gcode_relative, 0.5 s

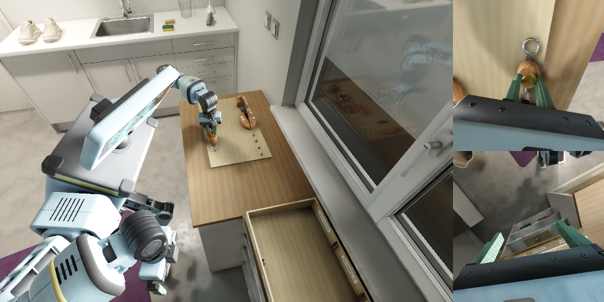R 362 -353 295, 0 0 -100, 0 100 0, 110. L 404 380 86, 1 0 -100, -99 -11 -1, 28. Base. Camera 544 -526 945, -5 67 -74, 100 4 -2

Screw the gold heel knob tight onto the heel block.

T2 G91 G1 X0.7 Y0.4 Z0.6 A-0.2 B0.1 C-63.4 S15.5
